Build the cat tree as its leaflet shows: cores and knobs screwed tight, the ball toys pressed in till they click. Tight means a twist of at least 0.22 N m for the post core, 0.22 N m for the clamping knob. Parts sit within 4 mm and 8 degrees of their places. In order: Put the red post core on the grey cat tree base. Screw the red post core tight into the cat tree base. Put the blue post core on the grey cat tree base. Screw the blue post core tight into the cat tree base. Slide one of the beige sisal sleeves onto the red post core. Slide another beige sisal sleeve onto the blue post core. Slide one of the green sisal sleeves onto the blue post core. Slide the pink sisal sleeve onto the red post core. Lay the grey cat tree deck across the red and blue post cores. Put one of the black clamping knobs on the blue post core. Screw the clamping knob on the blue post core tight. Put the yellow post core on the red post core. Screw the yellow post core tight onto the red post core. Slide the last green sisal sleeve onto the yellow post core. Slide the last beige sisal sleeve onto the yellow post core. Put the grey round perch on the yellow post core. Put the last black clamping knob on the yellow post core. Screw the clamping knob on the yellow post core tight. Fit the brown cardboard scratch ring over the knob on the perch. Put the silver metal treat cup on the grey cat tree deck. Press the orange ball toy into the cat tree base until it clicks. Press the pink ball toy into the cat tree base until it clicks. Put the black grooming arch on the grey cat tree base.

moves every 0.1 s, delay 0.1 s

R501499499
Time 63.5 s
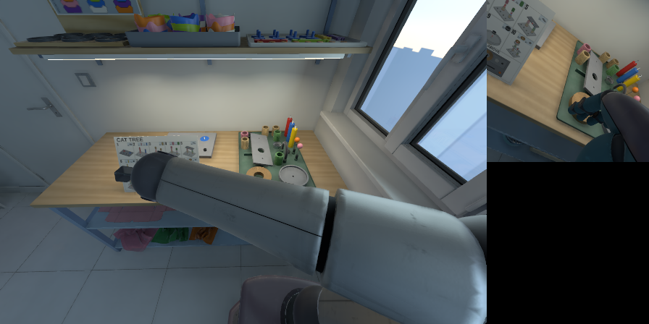C544 R465602320500600500512500599096t515488623i521606624m504606625r487607622l472604602e542533251

B504499501
B513498504
R502500501 B526496508
B539494512
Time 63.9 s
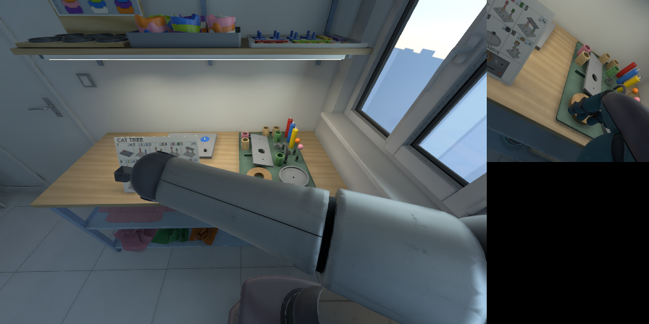C544 R466601320500600500512500599096t515488623i521606624m504606625r487607622l472604602e542533251

B550493515
B559492518
B563491520
B565491520
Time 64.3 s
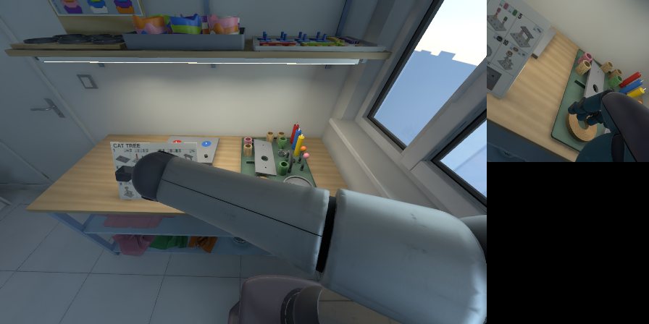C544 R466602320500600500512500599096t515488623i521606624m504606625r487607622l472604602e542533251

B563491520
B559492518
B552493516
B543494513
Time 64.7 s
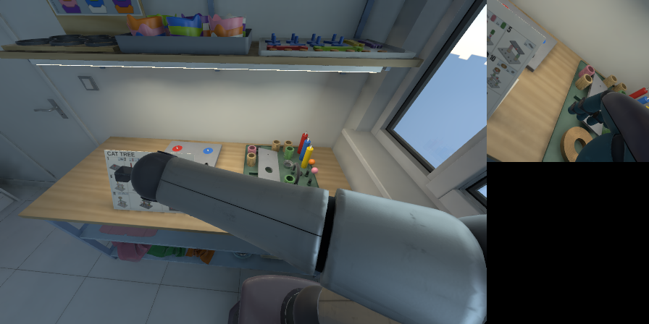C544 R465602320500600500512500599096t515488623i521606624m504606625r487607622l472604602e542533250

B531495510
B518497506
hold
hold
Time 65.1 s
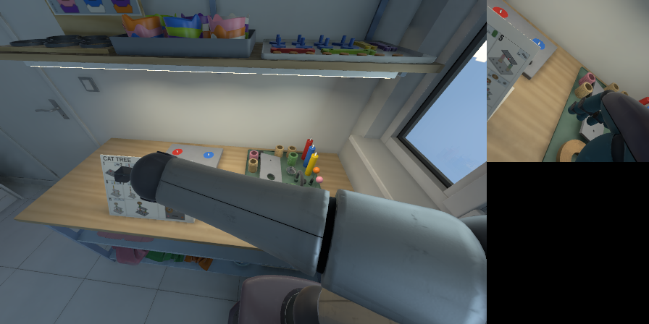C544 R465602319500600500512500599096t515488623i521606624m504606625r487607622l472604602e542533250

hold
hold
hold
hold
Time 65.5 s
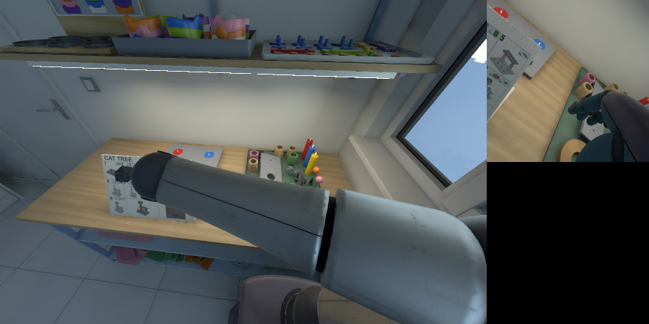C544 R466602320500600500512500599096t515488623i521606624m504606625r487607622l472604602e542533251

hold
hold
R501498499
R501494500e500495500
R501487500e500487500
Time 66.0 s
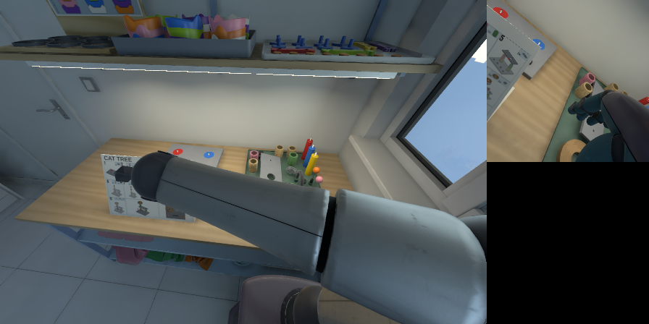C544 R466602320500600500512500599096t515488623i521606624m504606625r487607622l472604602e542533251

R501478500e500479500
R501470499e500474500
R501466499e501472500
R501467499e500471500
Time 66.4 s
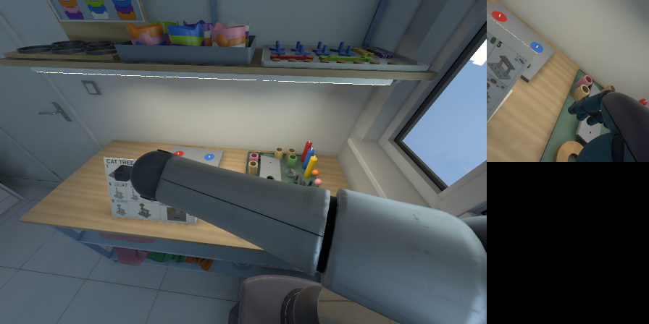C544 R466601320500600500512500599096t515488623i521606624m504606625r487607622l472604602e542533251

R501468499e500471500
R501470500e500471500
R501471500e500471500
R501471500e500471500
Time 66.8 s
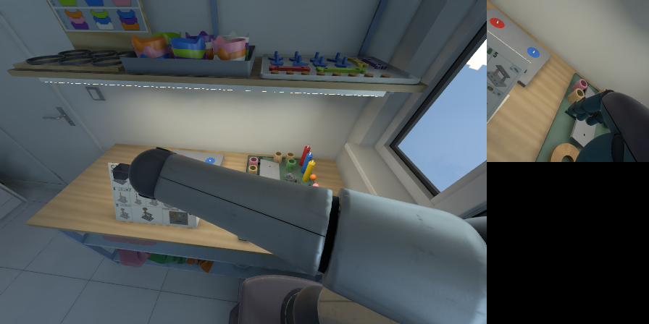C544 R466600320500600500512500599096t515488623i521606624m504606625r487607622l472604602e542533251

R501471500e500471500
R501472499e500471501
R501472499e500471501
R501476499e499471501
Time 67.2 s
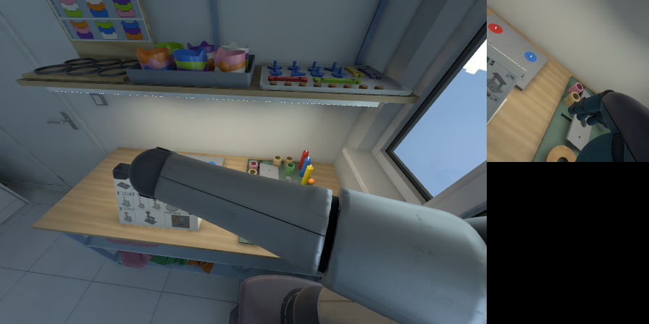C544 R465600320500600500512500599096t515488623i521606624m504606625r487607622l472604602e542533251

R502482500e499476501
hold
hold
hold
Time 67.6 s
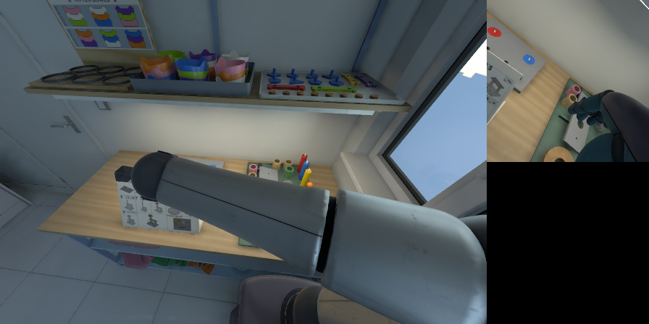C544 R466602320500600500512500599096t515488623i521606624m504606625r487607622l472604602e542533251

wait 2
R501499499r500499500
Ri501500500m501500500r500482501l500495503
Ri502500500r501452490l503467506
Ri502500500m502500500r502438461l507440489
Rr502457449l507443460
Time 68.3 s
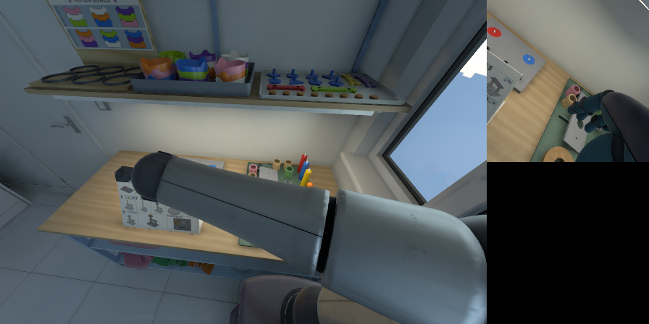C544 R466602320500600500512500599096t515488623i523605624m505606625r488570618l474582609e542533251

Rr501483462l502472455
Rr501498481
Rl500501489
R502500501t500504501i500494501m500495500r500500496l501500496
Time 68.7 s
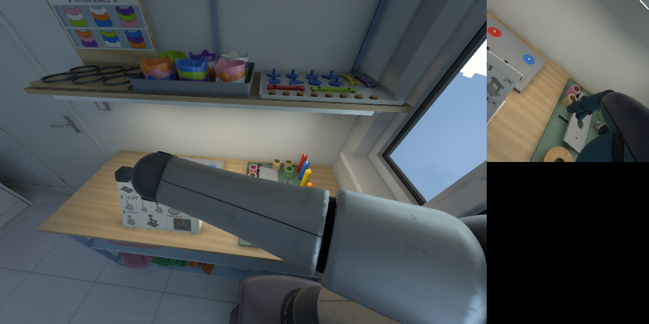C544 R466602320500600500512500599096t515488623i523606624m506606625r490540569l478540563e542533251

R508502506500501500500t500512501i500485501m500488500
R517505514501502500500t500512501i501486501m500488500
R530510526502504501500t500513500i501489500m500488500
R541515538503506501500t500512500i500489500m500488500
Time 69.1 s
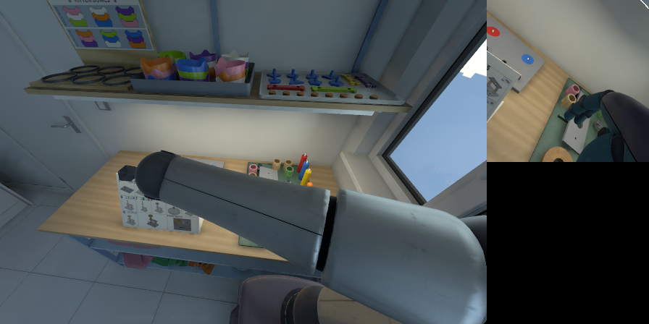C544 R468603322500600500513500599078t515500624i524591626m506594625r490540567l479539560e543533250

R551518547504508501500t500513500i500489500m500488500
R556521552504508501500t500502500i500501500m500497500
R559522554504509501500t500509500i500497500m500497500r500501498l500500499
R561522555504509501500t500502500i500497500m500496500r500500499
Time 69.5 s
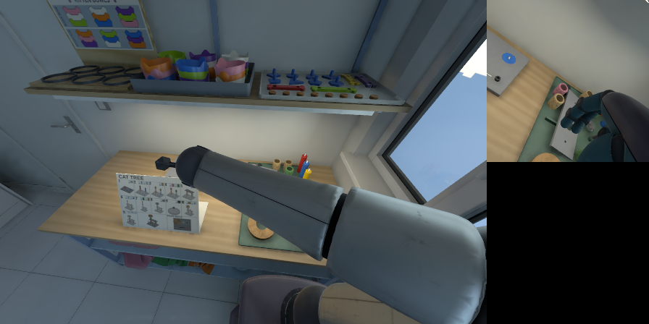C544 R483609337499600504520496598059t515510624i524583626m506584625r490540567l479539560e543533249

R561522555504509501500t500504500
R561522555504509501500t500506499i500497499m500496499
R561522555505509501500t501519497i499491499m500491498r500501498l501500498
R561523555505509501500t500499500i500500499m500499500r500500501l501500500
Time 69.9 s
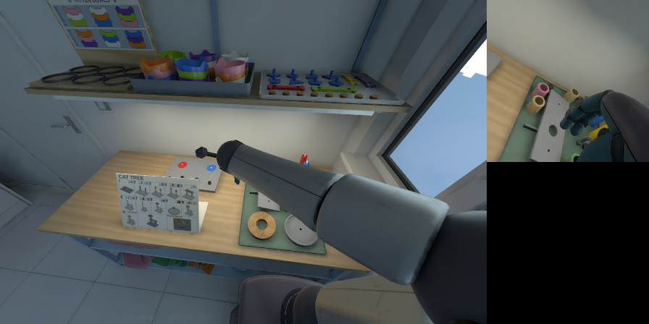C544 R501616354499600507530493595046t515518624i524578625m506578625r490540566l478539559e540533254

R561523556505509501500t500494501i500502501r500500501
R561522556505509501500t499490501l500500501
R561522556505509501500i500502500
R561522555504509501500
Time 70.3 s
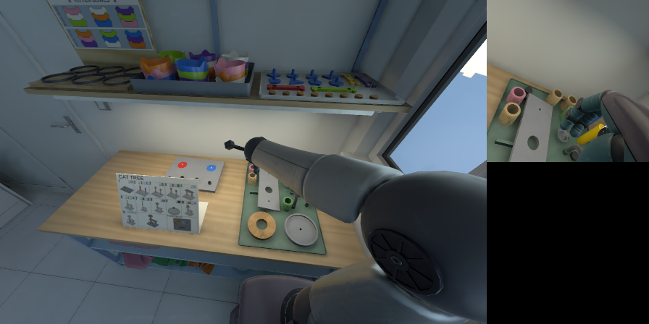C544 R520623372499599512539489591047t515516624i524578626m506578625r490540566l479539559e536534266

R561522555504508501500
R561522555505509501500
R560522556505509501500
R560522556505509501500
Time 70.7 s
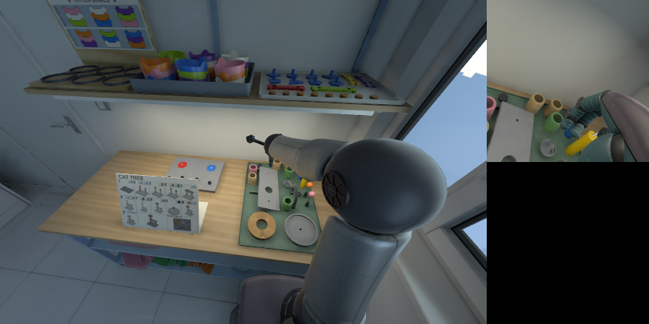C544 R539630389499599516547486587048t515515624i524579625m506578625r490540566l479539559e534538282

R560522556505509501500
R560522556505509501500
R560522556505509501500
R560522556505509501500
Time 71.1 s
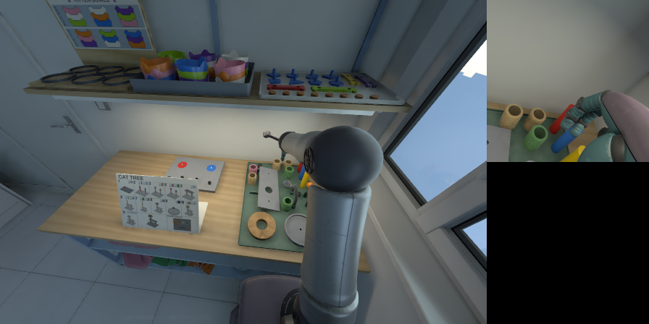C544 R555636405499598520555484582048t515515624i524579625m506578625r490540566l479539559e536544295

R560522556505509501500
R559522556505509501500
R559522556505509501500
R558523556505509501500
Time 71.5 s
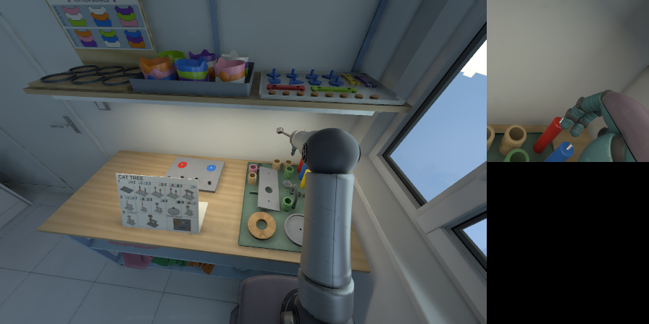C544 R576644425501597525563480575048t515515624i524579625m506578625r490540566l479539559e545560315

R559523556505509501500
R558524555505509501500
R552529549504508501500
R543535540504507501500
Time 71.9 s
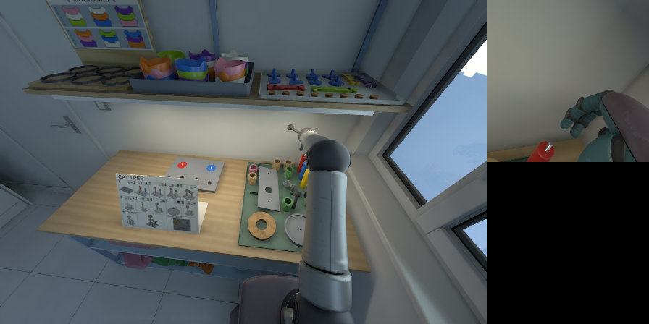C544 R594652442503596529570478568048t515515624i524579625m506578625r490540566l479539559e556580328

R529537527
R516534515
R506523506
hold
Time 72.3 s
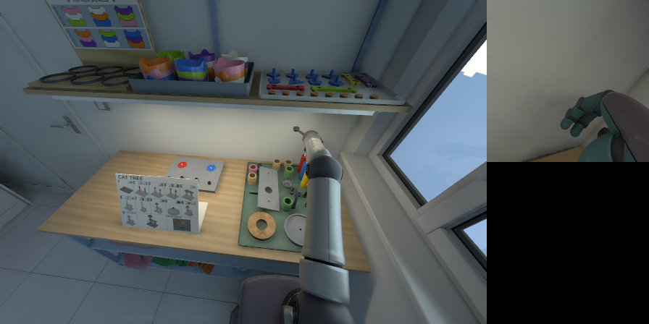C544 R603663451503595531573477564048t515515624i524579625m506578625r490540566l479539559e560596333

hold
hold
R499500499
hold
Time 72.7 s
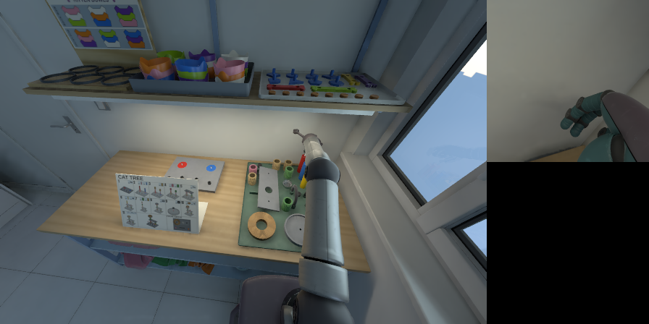C544 R603665452503595531573476564048t515515624i524579625m506578625r490540566l479539559e561597334

hold
hold
hold
R499498497
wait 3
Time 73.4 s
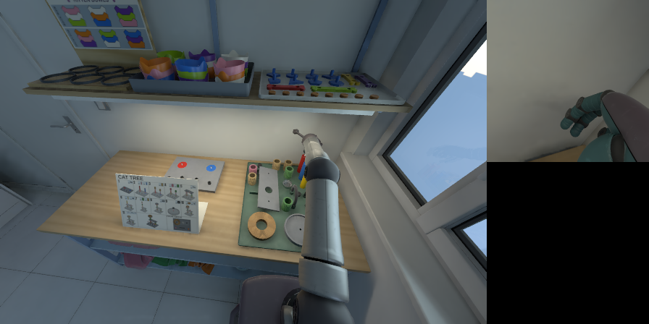C544 R603665451503595531573476564048t515515624i524579625m506578625r490540566l479539559e560596334

hold
R497507495
R494516492500501500500e496501501
R493528491
R494535493
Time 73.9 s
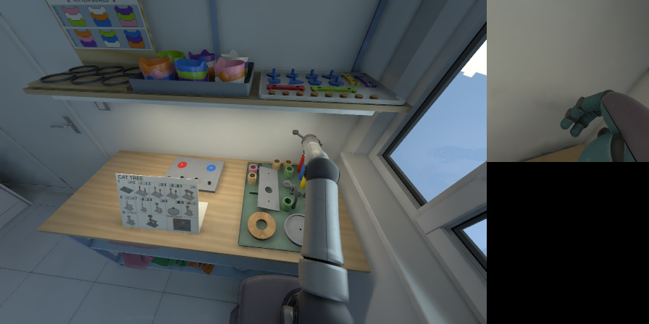C544 R602668450503595531574477563048t515515624i524579625m506578625r490540566l479539559e559596334

R497539495
R498537497
R499531498
R499522498
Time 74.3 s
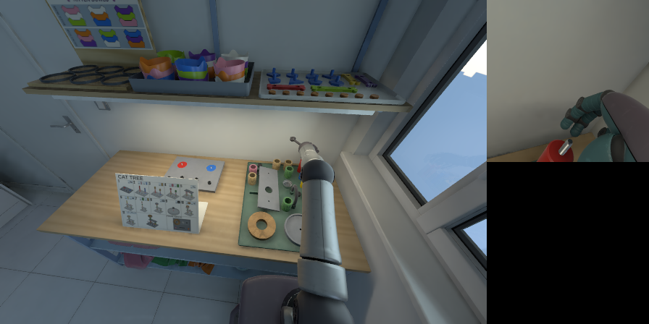C544 R601679449504595531574477563048t515515624i524579625m506578625r490540566l479539559e557602336

R500513498
hold
hold
Rt500506500i500494500m500494500
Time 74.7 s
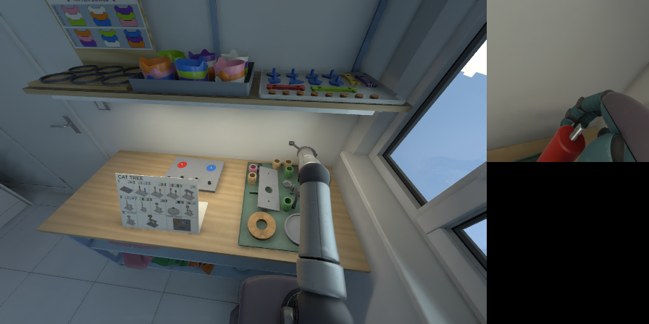C544 R601684449504595531574477563048t515515624i524579625m506578625r490540566l479539559e557604336

Rt500512500i500488500m500488500
Rt500512500i500489500m500489500
Rt500504500i500499500m500499500
Rt501514496i499496498m500496497r500501498l500500498
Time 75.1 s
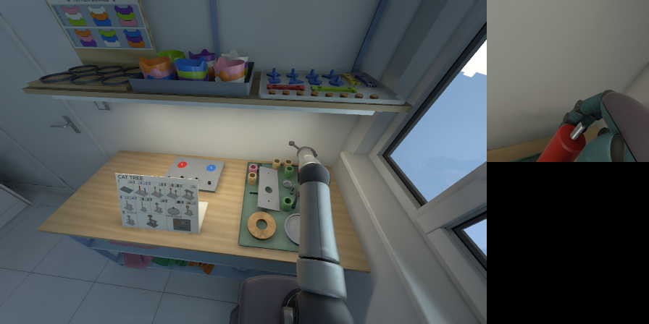C544 R601684449504595531574476563032t515523625i524570626m506569626r490540566l479539559e557604336

Rt503527491i498489497m500490495r500500497
Rt503530489i498485496m500486494r500500497l501500497
Rr500500497
Rt503530489i498482495m499483494r500500497l501501498
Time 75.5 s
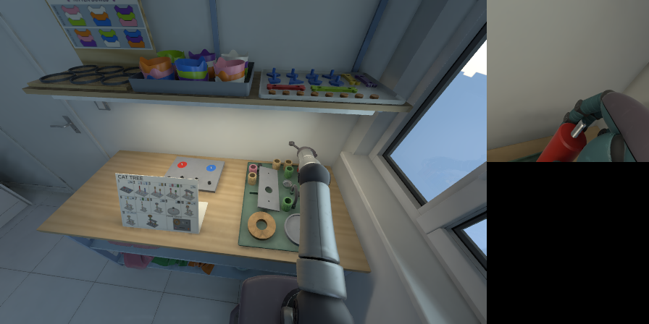C544 R601684449503595531574477563029t515526624i523571625m506570625r490540563l479539556e557604336

Rr500500497l501501498
Rr500500497l500500498
Rm500485495l500500498
Rr500501497l500500498
hold
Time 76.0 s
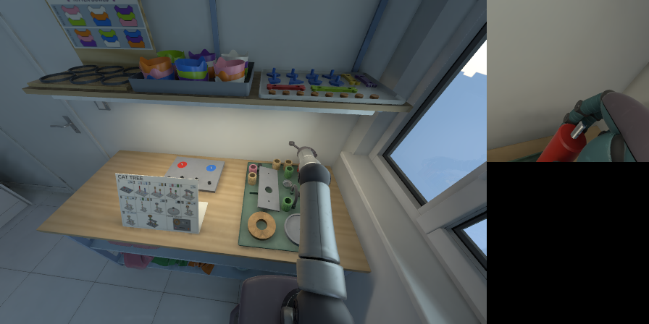C544 R601684449503595531574477563029t516526624i523570625m505569625r490541558l479540553e557604336

Rt502531488m500485494l500501498
hold
R501498500r500501499
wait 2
Rr499501499l500501499
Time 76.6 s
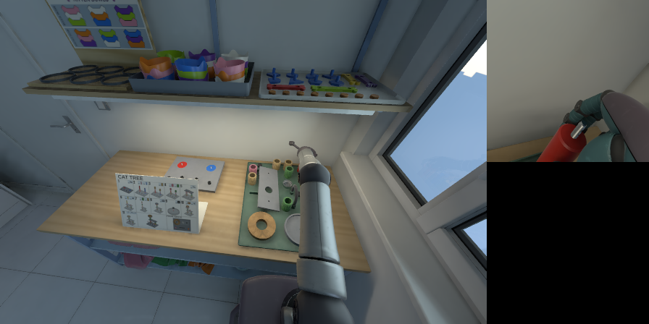C544 R601684449503595531574477563029t515526624i523570625m506569625r490542557l478541551e557604336

hold
hold
R500489498
R500477498
R496458498501496499500
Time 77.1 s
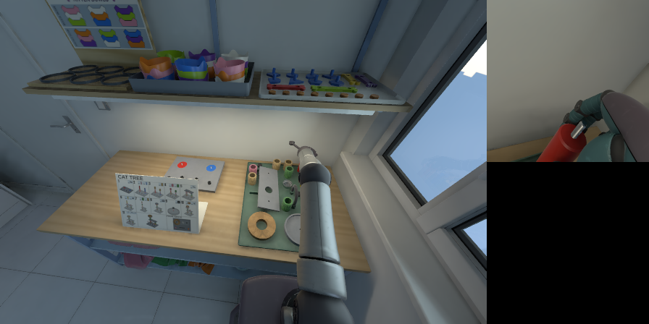C544 R601682449503595531574477563029t515526624i523570625m506569625r490542556l478542550e557602336

R491445497500492499500
R479440494500482500500
R467443491500473500500
R457455490500465500500
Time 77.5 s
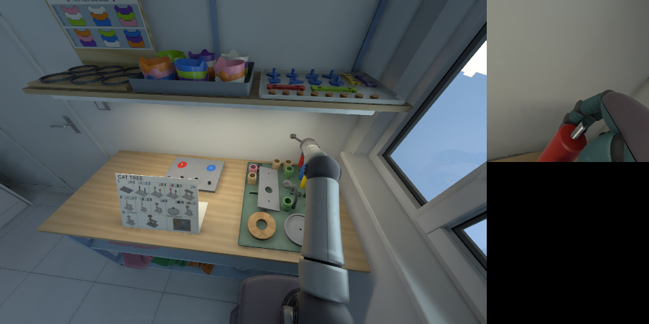C544 R598667448500595531567477570029t515525624i523570625m506569625r490542556l478542550e559592332

R450468490501460500500
R447480490501458500500
R447488490502457500500t502531489i499484496r500501500
R448492490502457500500
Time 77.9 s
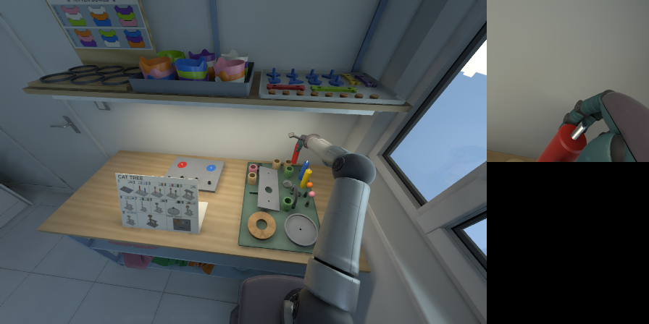C544 R580658445487595527528477593029t514525624i524570625m506569625r490543556l478542550e579584321

R451495491502459500500
R459496492502465501500t503529490i498486496m500486495
R469497494502472501500t503527490i498487496m500487495
R481499495502482501500t503526492i498488497m500488496e513532502
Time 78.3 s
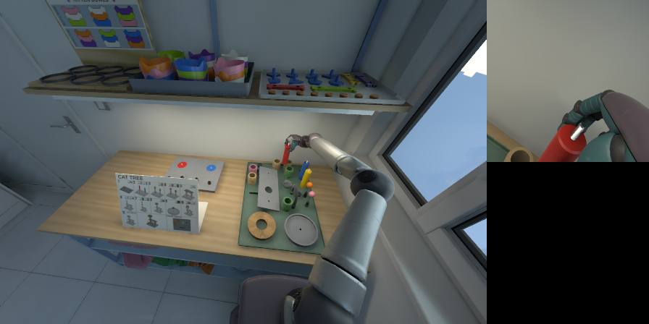C544 R565657443478595521490476597029t513525624i524569625m506569625r490543556l478542550e591597319

R490499497501490501500t504525492i498489497
Rt504527491i498488497
hold
hold
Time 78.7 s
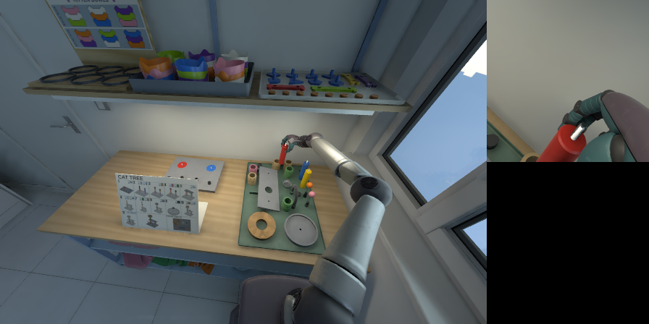C544 R563658442475595520482475595029t514525624i524569625m506569625r490543556l478542550e593602319

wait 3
R499499498
R498500498t504528490i498487496m499487495
hold
R499499499
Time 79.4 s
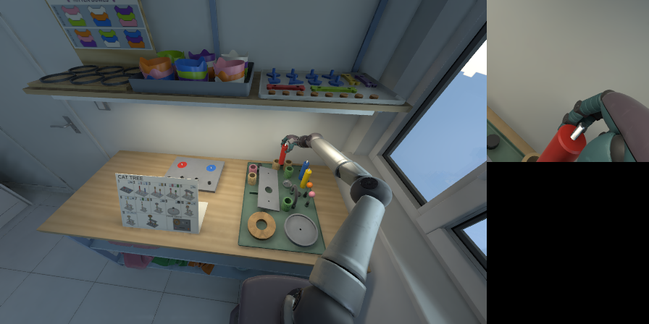C544 R562658442475595520482475595029t514525624i524569625m506569625r490543556l478542550e593602319

Rt504529490
Rt505530489i498486496m500487495
Rm500486495
hold
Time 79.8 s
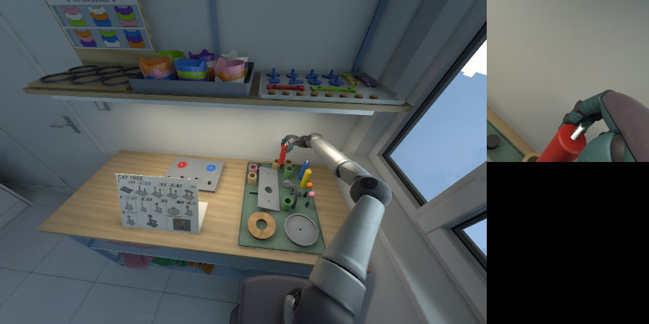C544 R562658442475595520482475595029t515525624i523569625m506568625r490543556l478542550e593602319

B500502500
B500506500
B500512500
B499520500
